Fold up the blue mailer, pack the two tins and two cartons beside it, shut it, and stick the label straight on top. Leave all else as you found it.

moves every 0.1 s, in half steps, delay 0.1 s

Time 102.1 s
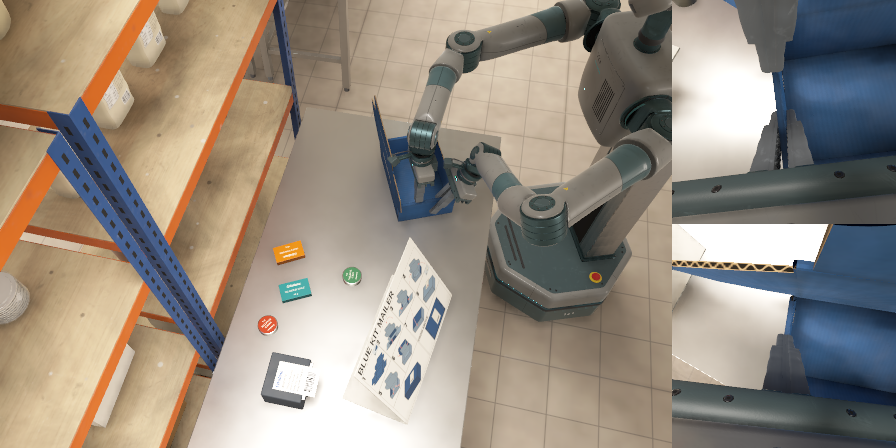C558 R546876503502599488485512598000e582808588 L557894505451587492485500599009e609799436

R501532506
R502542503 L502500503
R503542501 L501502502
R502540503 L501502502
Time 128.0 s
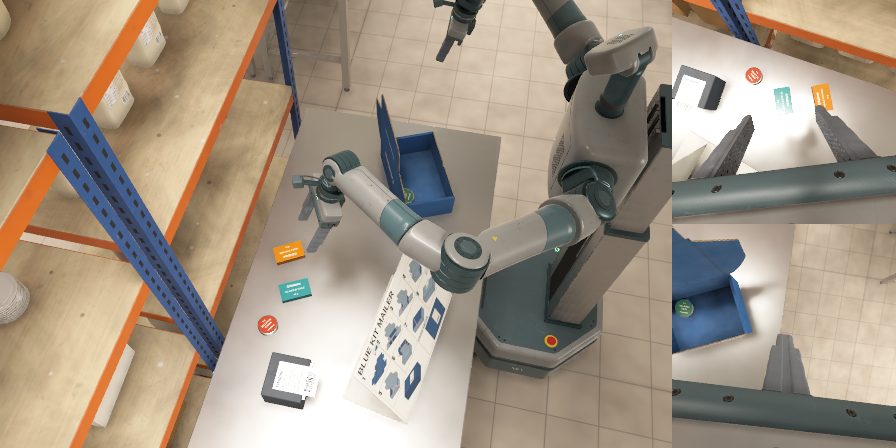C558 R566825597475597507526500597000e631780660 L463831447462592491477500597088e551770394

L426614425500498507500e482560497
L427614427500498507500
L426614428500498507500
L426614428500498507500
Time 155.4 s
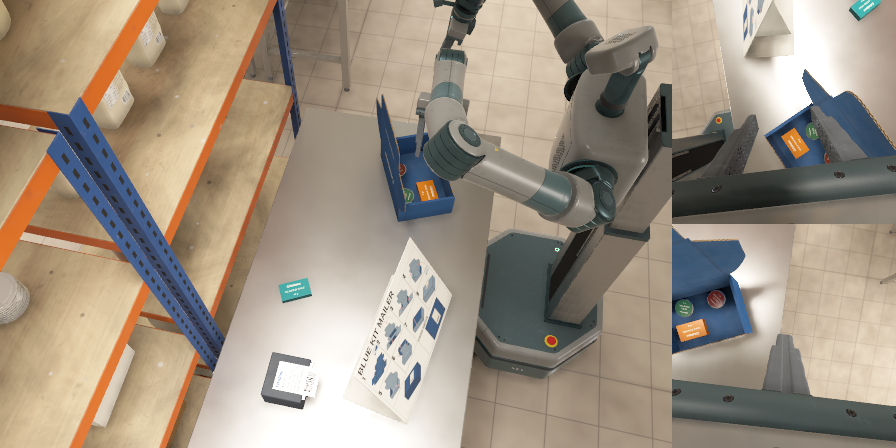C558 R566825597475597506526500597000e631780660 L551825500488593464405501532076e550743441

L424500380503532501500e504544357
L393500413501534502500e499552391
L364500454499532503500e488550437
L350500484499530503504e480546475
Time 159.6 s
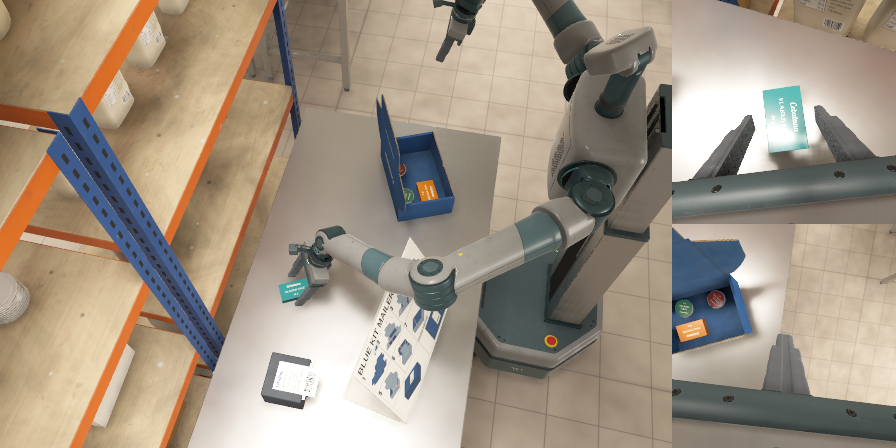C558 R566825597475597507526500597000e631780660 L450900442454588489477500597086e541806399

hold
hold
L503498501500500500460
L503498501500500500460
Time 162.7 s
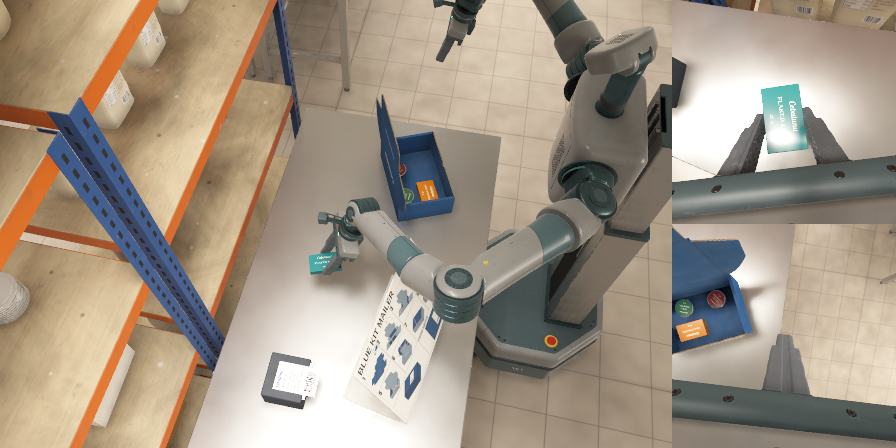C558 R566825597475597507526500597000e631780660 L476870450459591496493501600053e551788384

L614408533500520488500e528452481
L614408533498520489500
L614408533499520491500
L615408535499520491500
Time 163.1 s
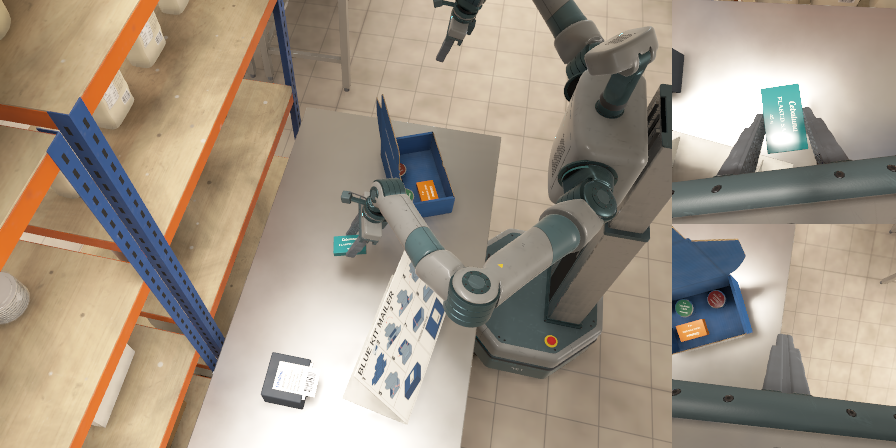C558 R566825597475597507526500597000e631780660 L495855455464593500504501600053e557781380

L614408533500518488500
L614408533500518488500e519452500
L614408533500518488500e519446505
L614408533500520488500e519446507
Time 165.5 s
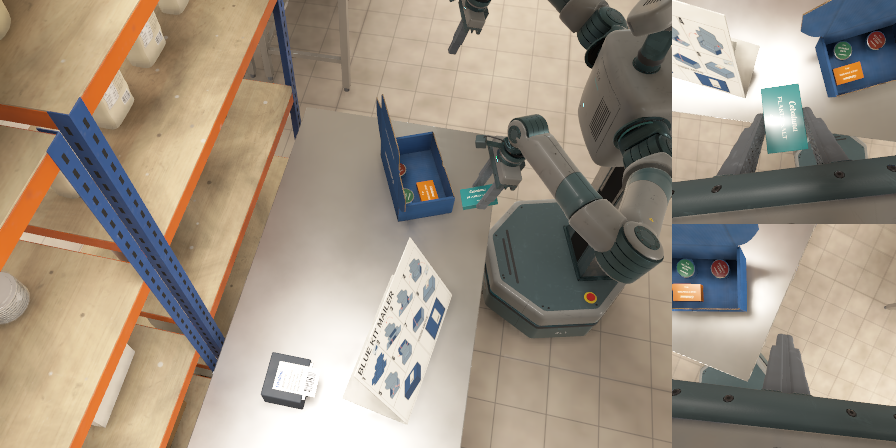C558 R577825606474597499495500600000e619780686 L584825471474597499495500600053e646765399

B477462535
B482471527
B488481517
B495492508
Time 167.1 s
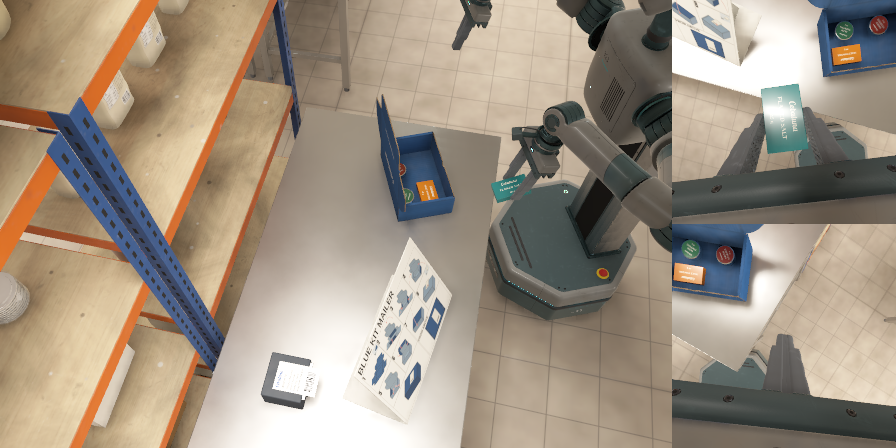C558 R580825608475597496485500599000e614780692 L600825475475597496485500599053e666764408

L456542574493456504500
L435562605491440505500e349450621
L428568616490434506500e342456644
L429568618491434508500e347470657
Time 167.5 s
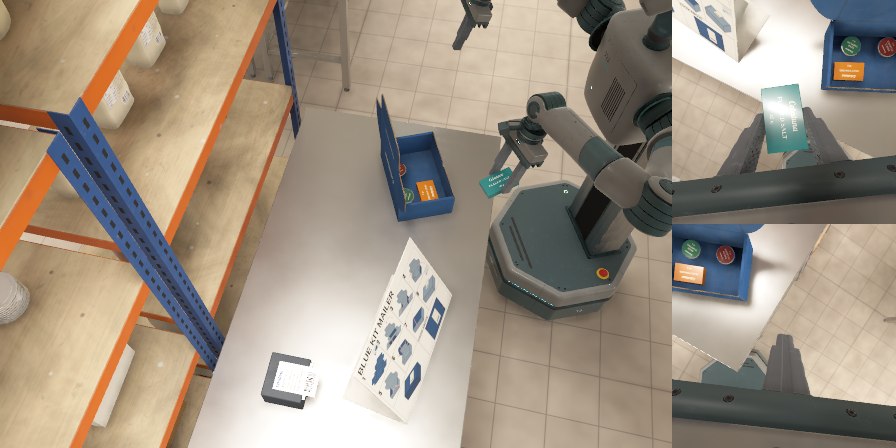C558 R580825608475597496485500599000e614780692 L593832486475596487462503592053e652760418

L433568616492432510500e356486667
L434566615492432510500e366502673
L433566613492432510500e379518677
L432568614492432510500e391534679
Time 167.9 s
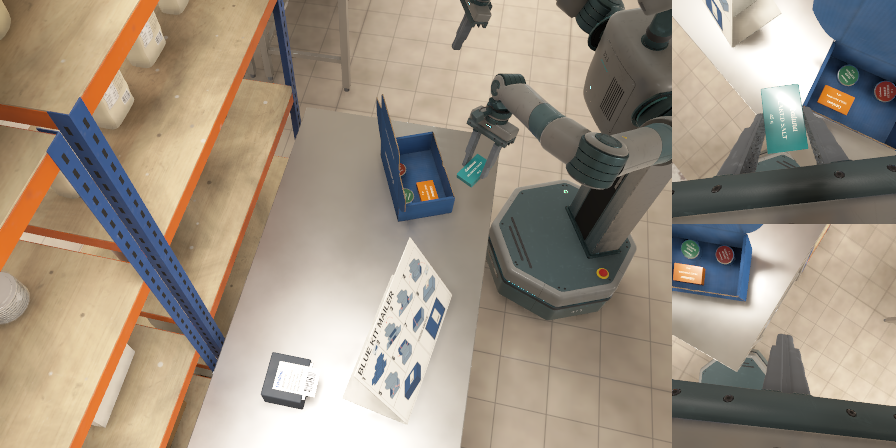C558 R580825609474597496485500599000e614780692 L580845508481594471426506567053e623756452

L432568614492432510500e405546678
L432568614492434510500e416560678
L431568613492434510500e430572676
L431568613492434510500e442584678
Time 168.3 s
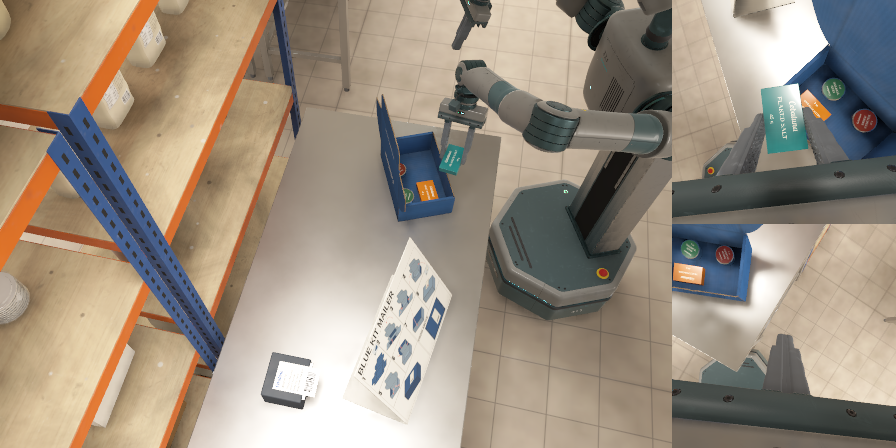C558 R580825609475597496485500599000e614780692 L569855524489592461408505538053e611761474

L432568612492432510500
L435562605492438510500
L441556595494444509500
L453546576494454506500
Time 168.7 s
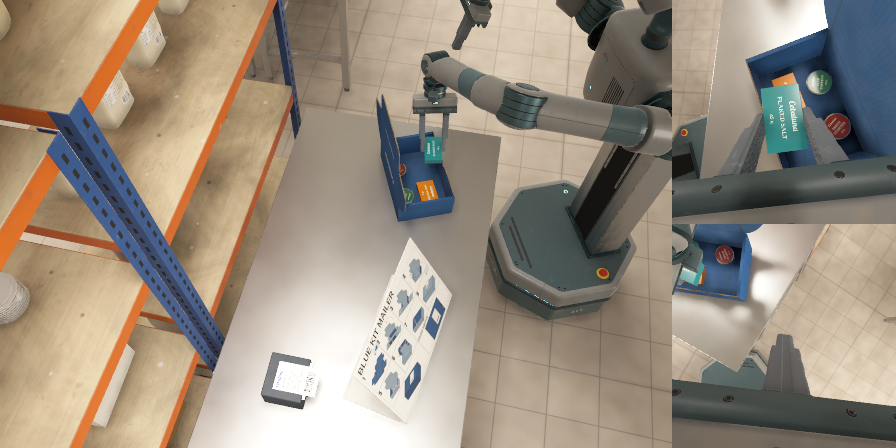C558 R580825609475597496485500599000e614780691 L558866543502589454400503502053e602776503

L471528548496470505500
hold
hold
hold
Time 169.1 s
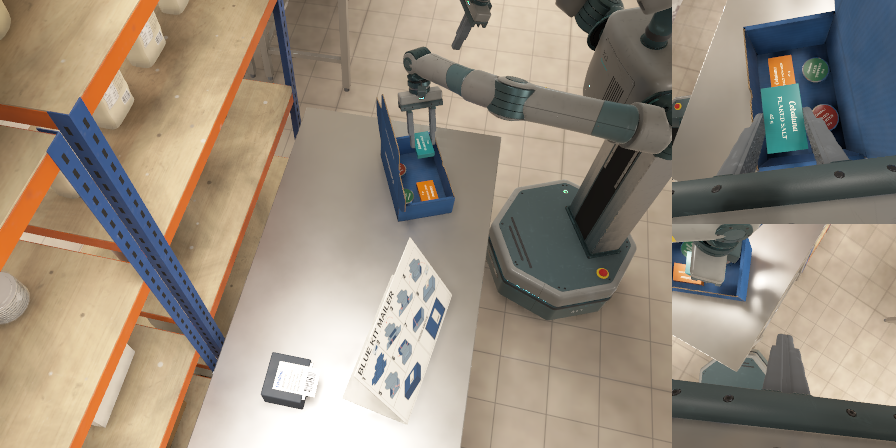C558 R580825609475597496485500599000e614780691 L553871551507588453401500485053e602788520

hold
hold
hold
L503542498
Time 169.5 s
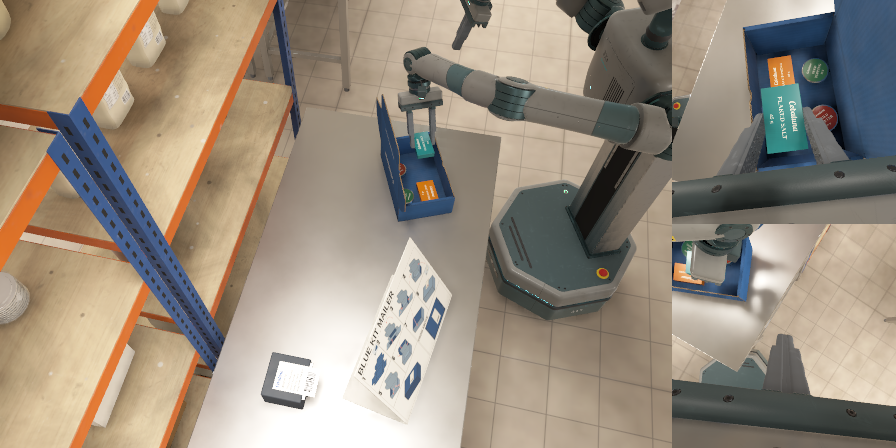C558 R580825609475597496485500599000e614780691 L552871551507588453401500485053e602788520

L502586496503500501500
L504620495
L502624496e493604507
L502606499e497596507
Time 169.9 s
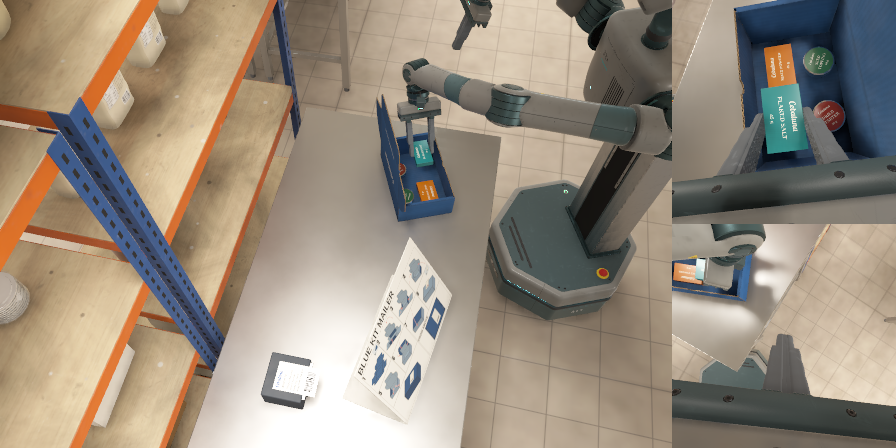C558 R580825609475597496485500599000e614780691 L552887551508588454401500485053e601799521

L503584498
L503554498
L503534498
L503518498
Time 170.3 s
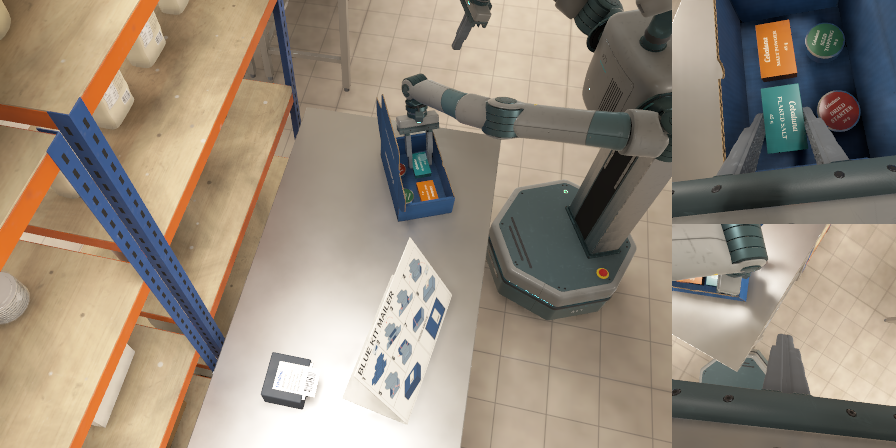C558 R580825609475597496485500599000e614781691 L552898551507588454401500485053e600808521

L502506499500500500512
hold
L503498498
hold
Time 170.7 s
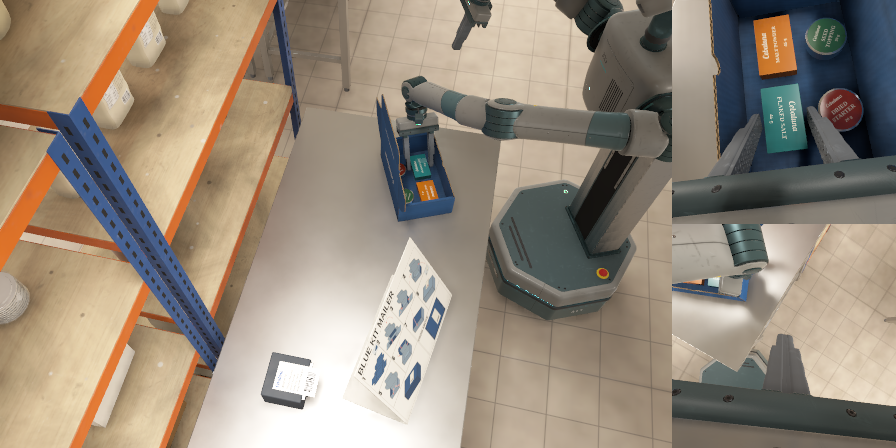C558 R580825609475597496485500599000e614781691 L552900551507588454401500485065e601810522

hold
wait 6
R481506500499514498510 L502452496
R462514502495526496500 L502406496
R444522504493538493500 L501366497
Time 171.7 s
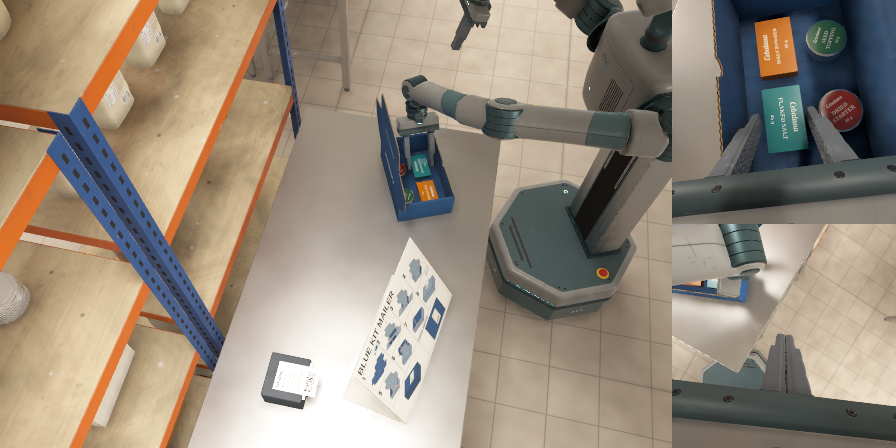C558 R577826609475597497491501600010e613782690 L552894550507588454401500485065e600806520

R439524504493540493503 L502356496502500499497
R438524505493542493500 L500356481504500500500
R438524505493542493505 L497358464510500501500
R438524503493542493500 L492360449513498502500
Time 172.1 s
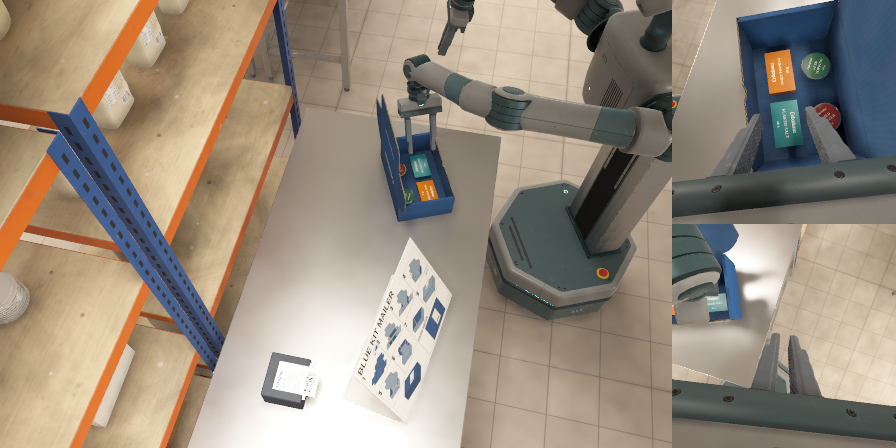C558 R568830610479598498511505599018e611784689 L552874549507589455401500485062e601794517

R438524503494542494504e478512479 L490362445513498502496
R438524503494542494500e479506478 L489362443514498501500
R438522505494542494504 L492362444514498501500
R440522501494542494500 L493366439514500501500
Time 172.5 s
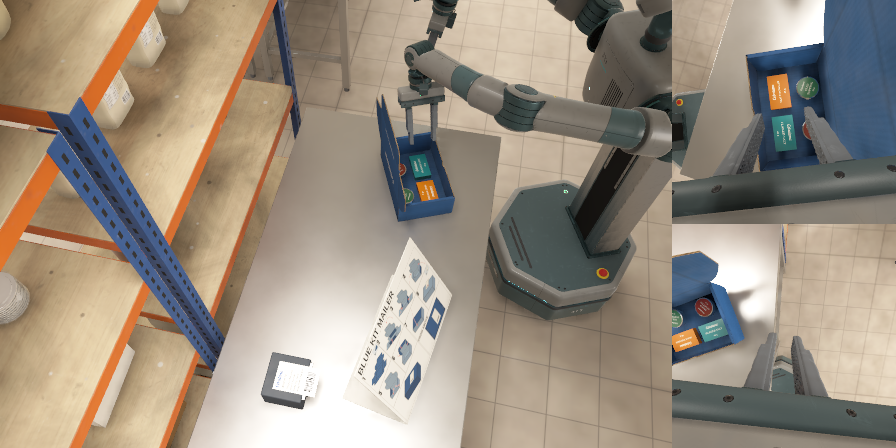C558 R557834610484599499535507594026e607785685 L550852541506592462401500484058e602779504

R441522496494542494504 L497374429514500501495
R442524489496542493500 L505396408515500502500
R441524484496542493503 L516424387515498502500
R443524479497542495500 L526456369515498502500e537468360
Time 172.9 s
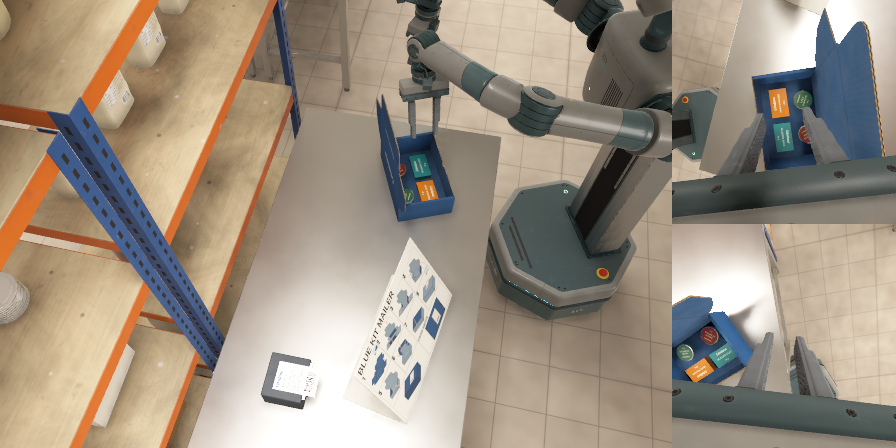C558 R547838610488599499556508582033e603787681 L549832529505595471401500485053e606767490

R447524474497542495500 L529478360514498501496
R448524468497542495500 L518490358514498501500
R450524467499542494505 L501496359514498501500
R449524463499542494500 L472498365514498501500
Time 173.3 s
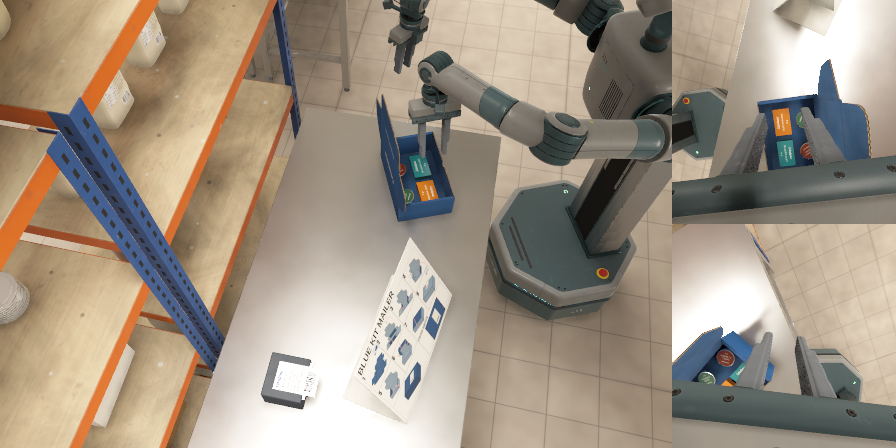C558 R538843606492600499575506566038e597788673 L553828506504598479401500484049e613763466

R448524461500542496500 L445500372515500502497
R448524461500542496500 L424508380515500502500
R450524460500542496505 L418520388515500502500
R451524462499542494500 L429554410515498502500
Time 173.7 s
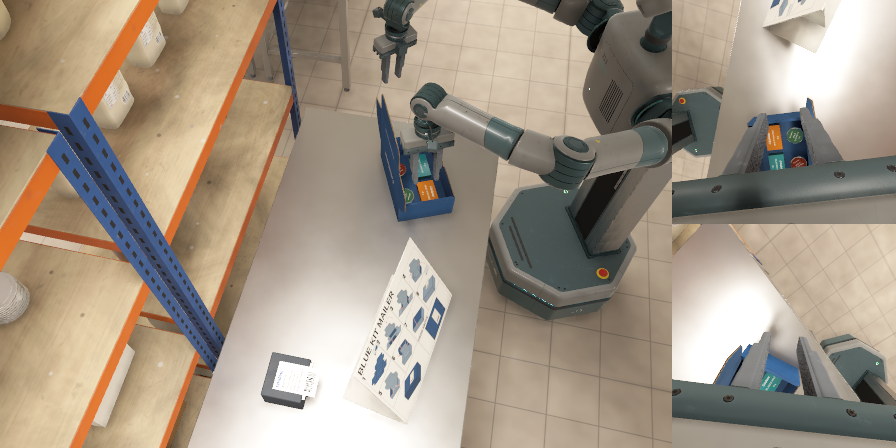C558 R529847600496600501589503546043e591790662 L544829485504599488401502484046e617768453

R450524460499542494500 L448590434516498504500
R450522460499542494500 L470622462515498505500
R454522463500540496500 L489632481514500503500e495578468
R469514472501528497500 L499598494509500504500e496554479
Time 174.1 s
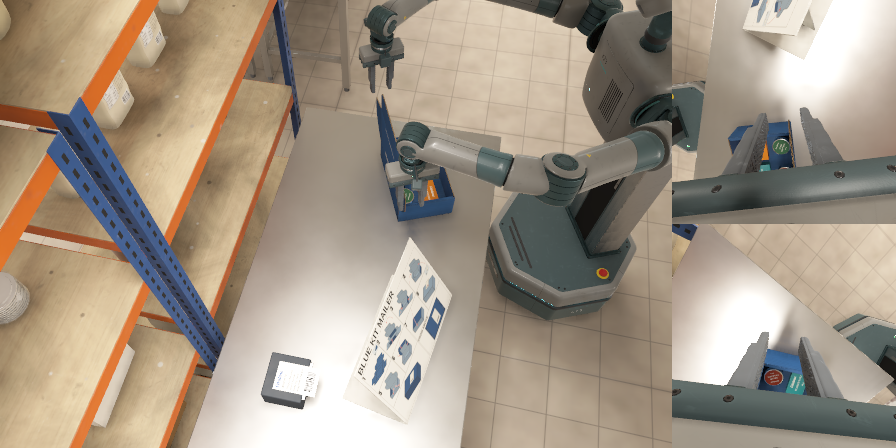C558 R520851593501600500597499524043e586792649 L535843475503600498402502483046e615778450

R484508486500516500503 L503552501
hold
hold
hold
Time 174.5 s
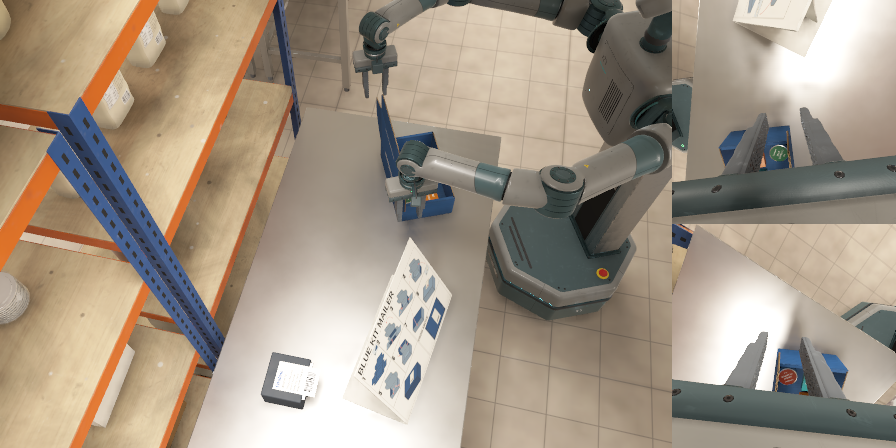C558 R517853591502600500599498514046e584793642 L535853474501600501402502483046e615784446

hold
L502500499
hold
hold
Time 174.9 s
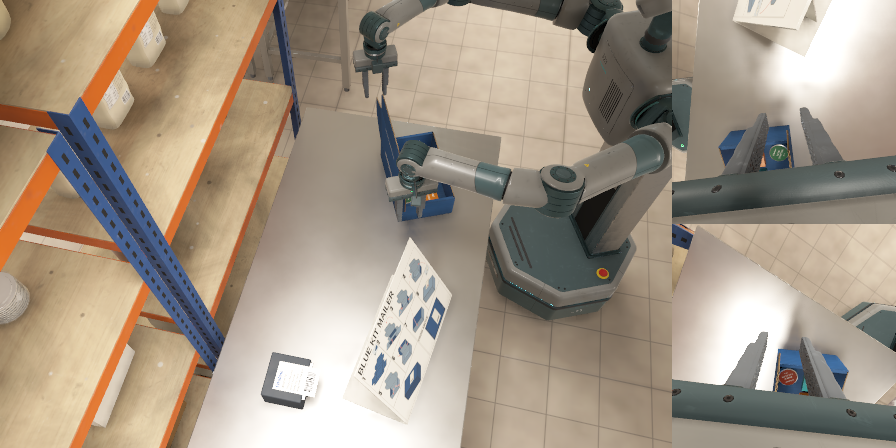C558 R517853591502600500599498514046e584793643 L535853474501600501402501483046e615784446

hold
hold
hold
L502498503
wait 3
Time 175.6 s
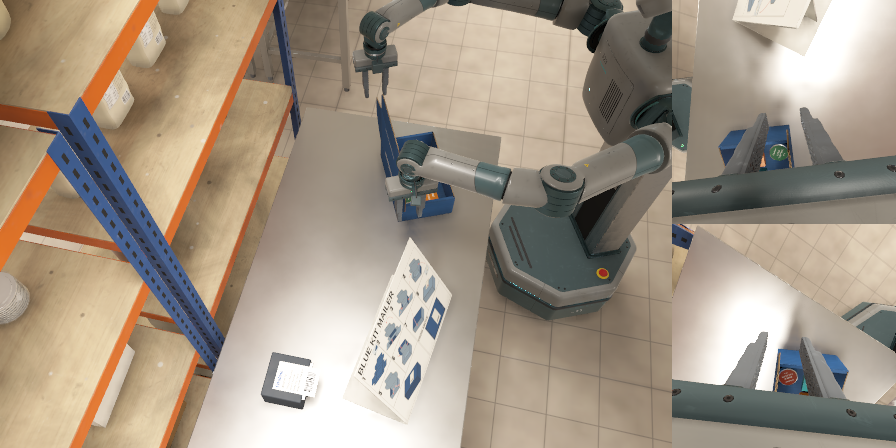C558 R517853591502600500599498514046e584793643 L534853475501600501402501483046e615784446

hold
R505496469 L498498532
R507496439500498500494 L491498562500502500494
R513498417 L487498586
R512498420500498500483 L487500583499500498479
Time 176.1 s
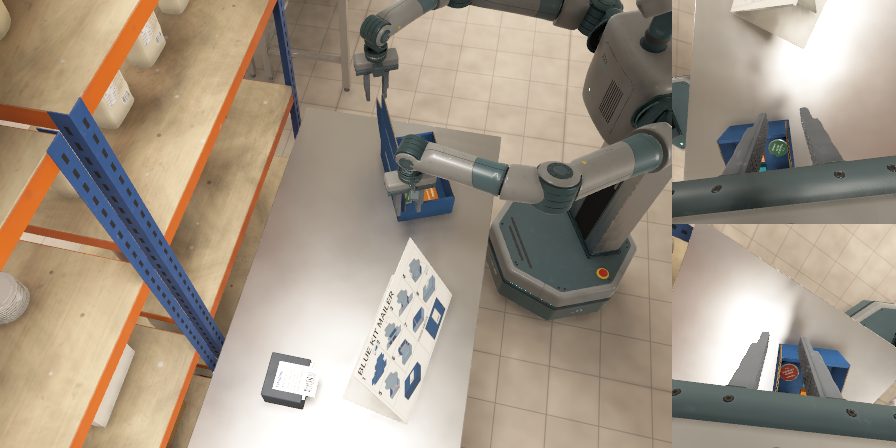C558 R518853585502600500599498514040e583793640 L533853480501600501401502483040e614784448

R511498442 L493498561
R509496464501500502475 L499498536498500501475
hold
hold
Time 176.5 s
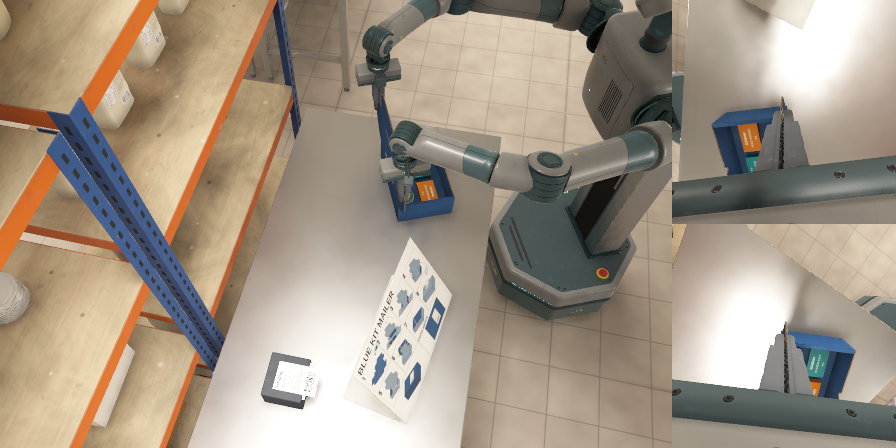C558 R519853576502600501599498514002e582792632 L532853489502600500401502483002e610784456

L501498506
R505498492498502501500 L502498508500498500500
R513498494498512504500 L510498508499488503500
R522498494497526507500 L518498510500476507500
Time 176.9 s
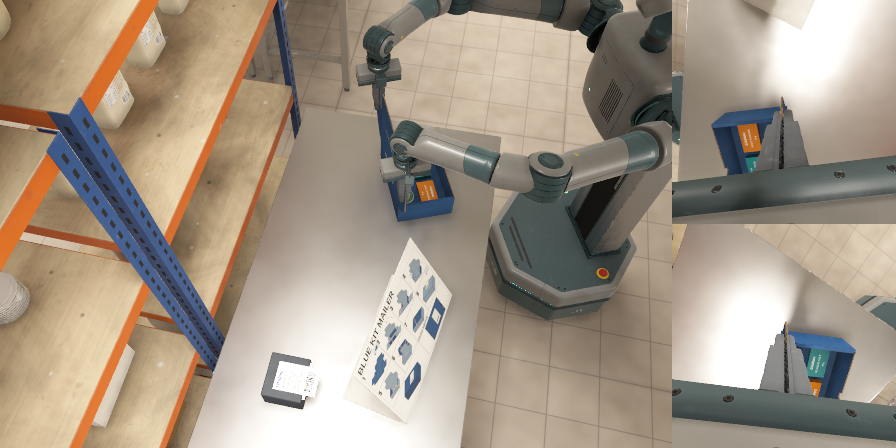C558 R519853576501600501599498513002e582793632 L532853489502600500402502483002e610784456

R533498492498544508500e507494531 L527498514501458509500
R539498490497560507500e506494529 L534498517501442509500
R542498488497570507500e508492528 L537500522501430506500
R543500486494576506500e506496525 L537500526504424507500
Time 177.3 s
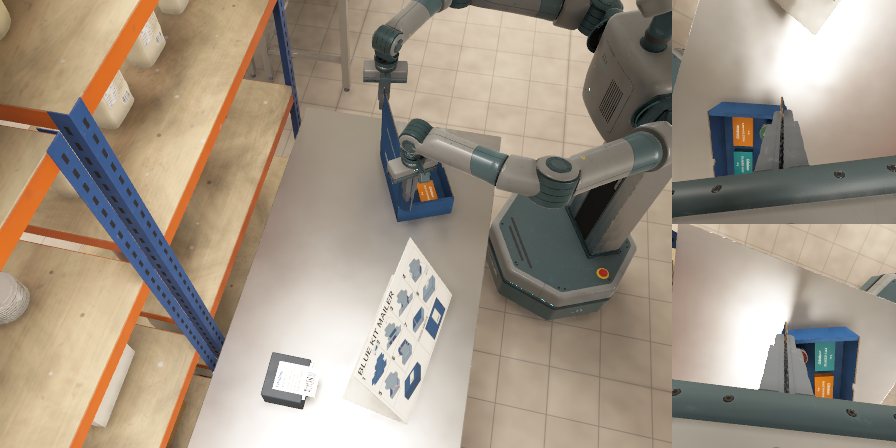C558 R524853576497600500598503483002e583791640 L536853491497600499411497454002e614782450

R542500481494578506500 L535500530504422507500
R541500479493578504500 L533500531504422507500
R539500476493578504500 L531500535506422506500
R537500473491578505500 L529500536507422507500e504480502
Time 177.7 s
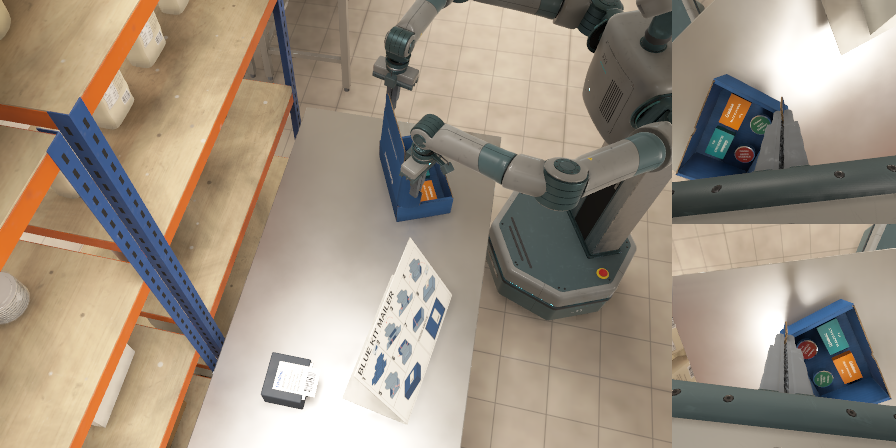C558 R529854575494600500584505447002e584790643 L541854494494600499435495424002e616779447

R536502471491580508500 L527502537508422509500e505478504
R535504469489578509500 L524504539507422512500
R532504469489576509500 L521504539508424514500
R528504469487574510500 L518504538508426514500
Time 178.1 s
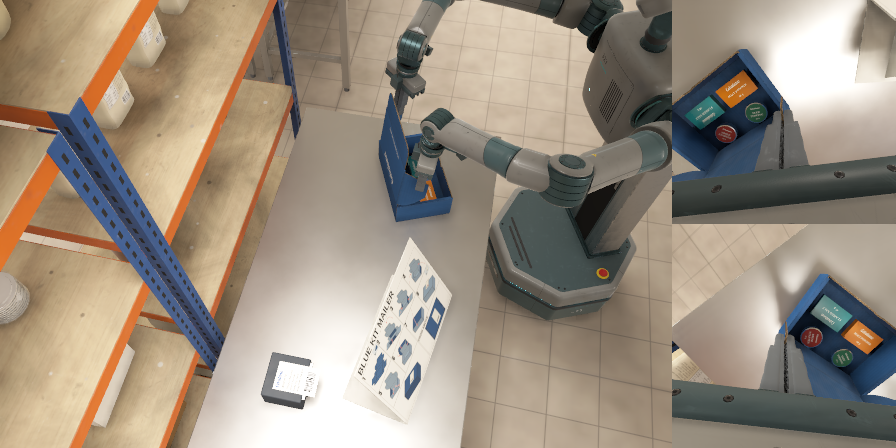C558 R535855570488599499548504412002e585790645 L545855500488599498481496402002e618774447

R526506470487570513500 L517506536509432515500
R526508473486564516500 L517508532509436518500
R527512479486552520500 L519512528509448523500
R528516485485540525500 L522516521506460529500
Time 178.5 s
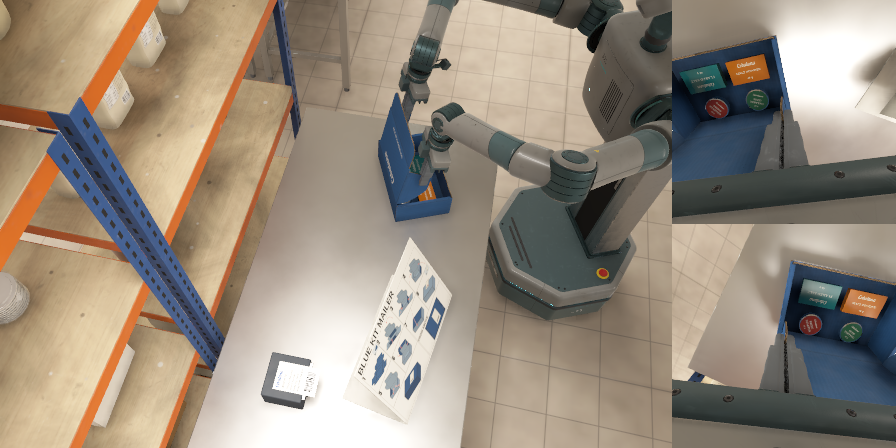C558 R538856566481598497516500401002e585789646 L547856505481598497514500401002e618772447

R531522493488526533500e508504528 L528522516503474536500
R535528500489516540500e509510534 L534530510499484540500
R537536503490508546500 L537538508498492546500
R538542505491504547500 L540544504494496548500
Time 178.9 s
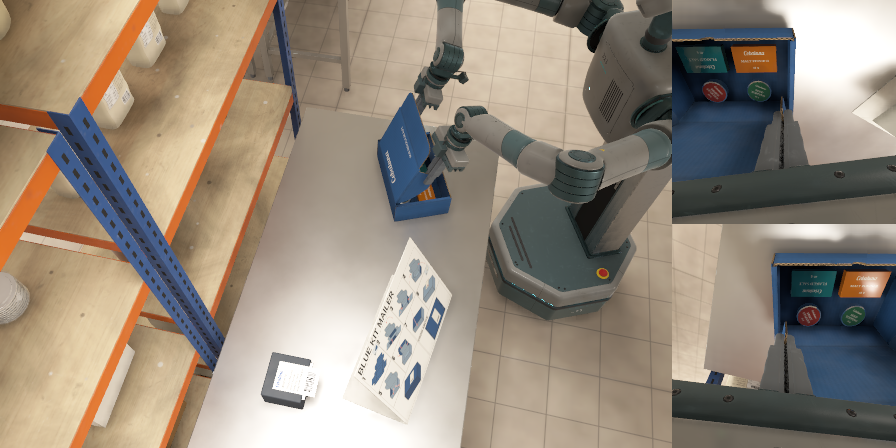C558 R543860564461592494502494400002e587790650 L551860508461592494528505404002e621769445

R536546506492502552500 L535548504494498551500
R532548506492500552500 L533550504494500551500e476560503
R526548505494500551500 L527550502494500551500e467576508
R522546505495498550500 L524548502492502549500e463586516
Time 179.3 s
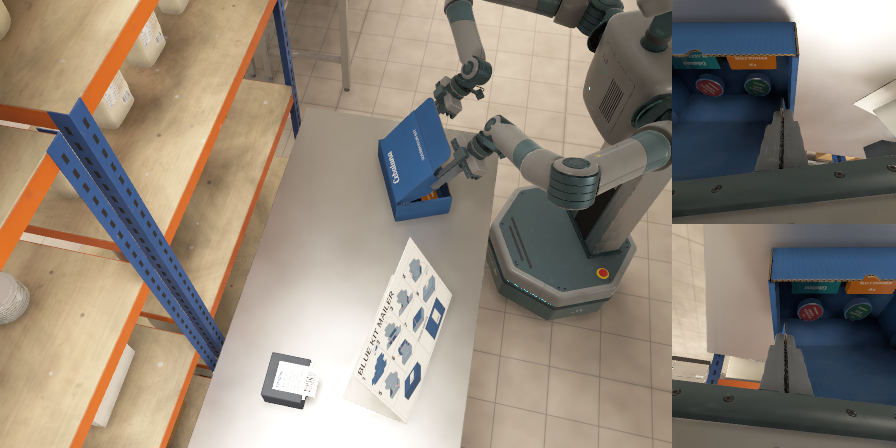C558 R549869565433574490504490401002e587800655 L557869509433574490525509404002e619777444

R518540506498496543500 L521544499491504543500e465584519
R513534506501494537500 L515536498488506533500e471572518
R509516506508492521500 L510520494487508517500
R502500508513490506500 L506504491487510501500e502510492
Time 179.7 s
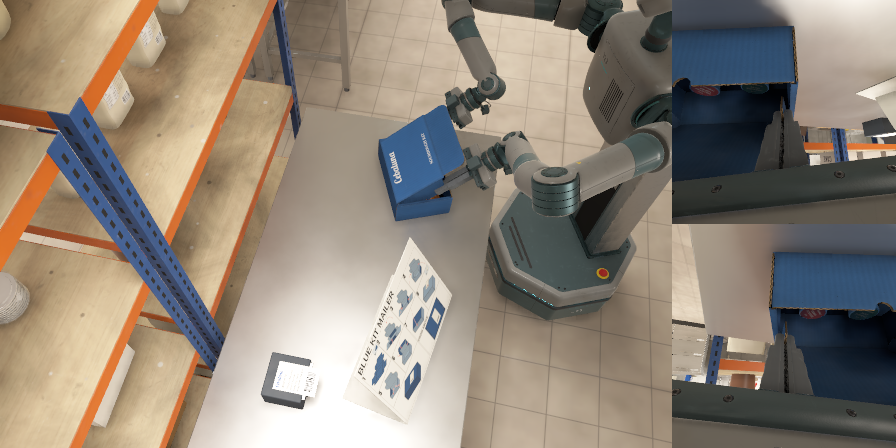C558 R551875566419558488510492401002e586810653 L559875508419558488520508402002e614788447

R499482505517490490500 L501486490489510486500e518486472
R496474505516490481500 L499476491491510477500e524468471
R495474503512492481500 L496474493494508478500
R497478502508494486518 L497478495497506483518
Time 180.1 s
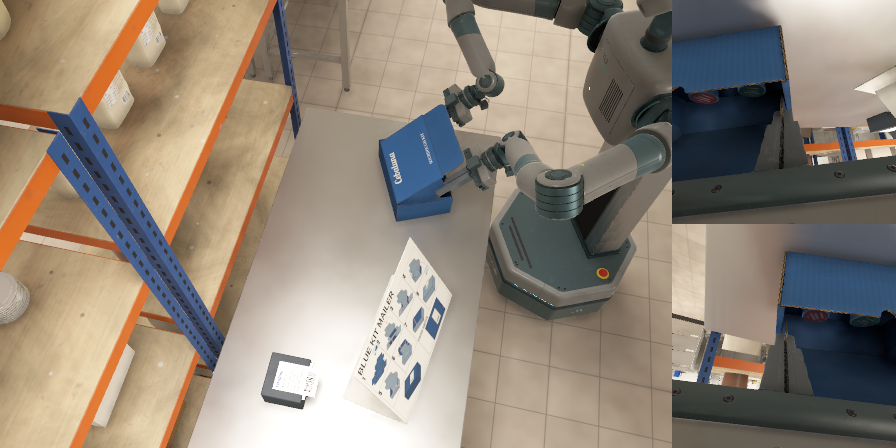C558 R550873567424564489515500401002e586805654 L559873507424564488516501401002e616786444

R498486501504498491500
L500492500500502496500
hold
R503498501500500500508 L503496501500500500508
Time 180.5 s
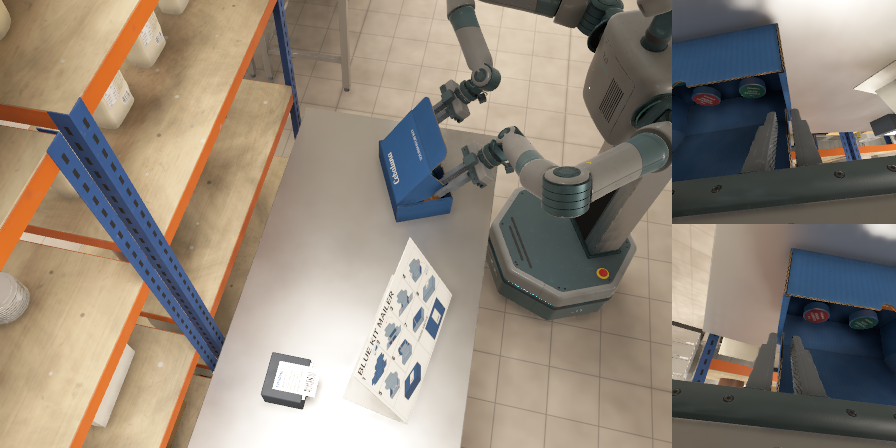C558 R550871567428569489516501401020e587800655 L559871507428568489514499401020e618781442

R510492501498502501500 L509492504503498501500
R519482500496504500500 L518484506505496501500
R537466503496504500500 L535468507505496501500
R552450508497502499500e505468504 L551452506502498499500e514466496
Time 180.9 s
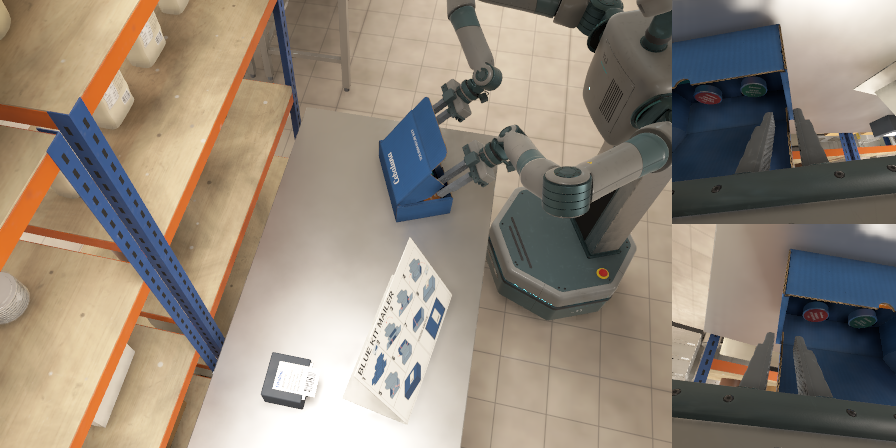C558 R551870568428569489515500401028e587800655 L560870507428568490515501401028e618780442

R560442515506494491500e512446512 L562442502496504490500e526440496
R559442527517486482503e520426525 L565440491487514480503
R539456556529474471500e539426560 L554456458481526465500
R523470575536464466500e553430583 L538468428477534455500
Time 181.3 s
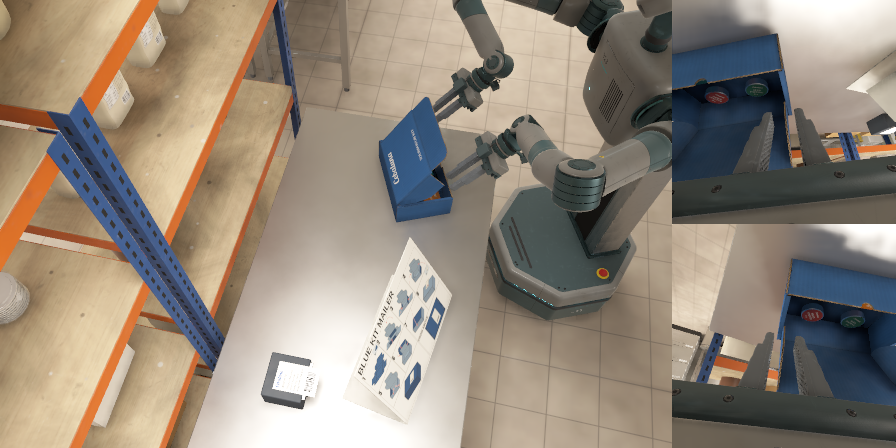C558 R561860572434574490521505402031e590789659 L570860506434574490509495401031e625768440

R518470552538458474500 L503458423492530460500e596468408
R526464508534456486500 L465442435512518469505e587498409
R535456469531456497500 L427446442526508477500e565524423
R538454451530458503500 L398466436529502482500e536532448
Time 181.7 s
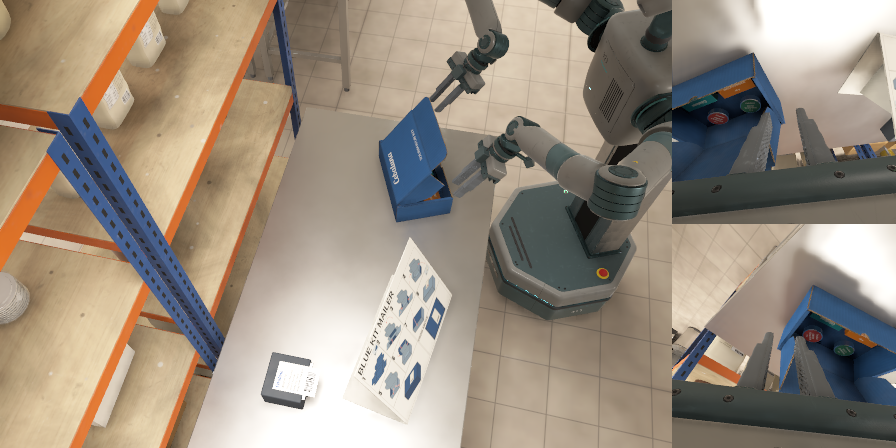C558 R564856578444583491542519411031e595781666 L569854496448585497495493400036e637764429

R540452450530458503500 L382484434530500484500e511542468
R538452451528458504500 L376494440528498485506e488552484
R535452453528458504500 L379496471532498483500e460554511
R529452452528458504500 L387498510535498481503e435556535
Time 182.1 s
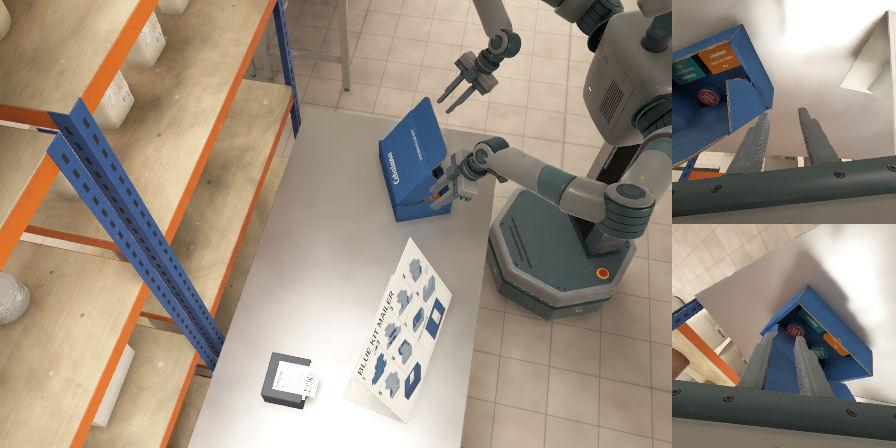C558 R570848569445583492561534428031e594771657 L550851485457589512495511401042e641769422

R521450450528458504500 L412498568534500479500e421546558
R514450449528458504500 L439500612532500480500
R505452450528458504500 L462502641528500481500
R498452450528458504500 L469510648528498481504
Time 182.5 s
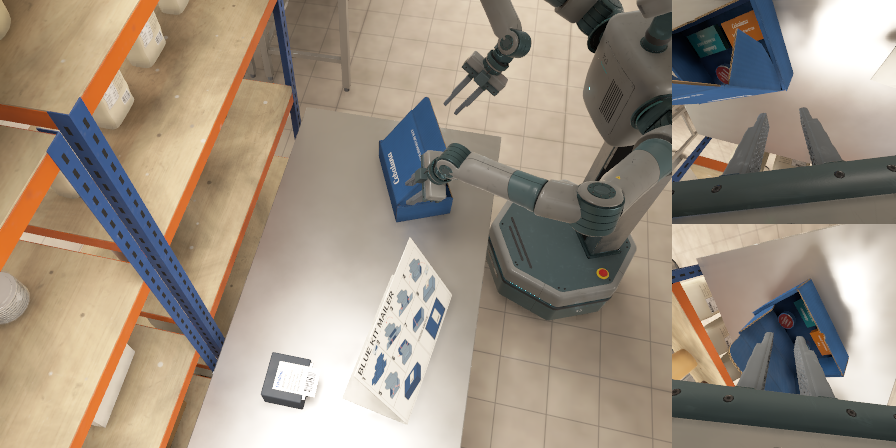C558 R573840561445583492575545452031e595762647 L535852495468590529498530405045e630777429

R488450446527458507500 L465534634529498478500
R481450446527456507500 L455564614529498478500
R477452444528456504500 L447594582528498476500
R475452443528458504500 L444612558527498479500
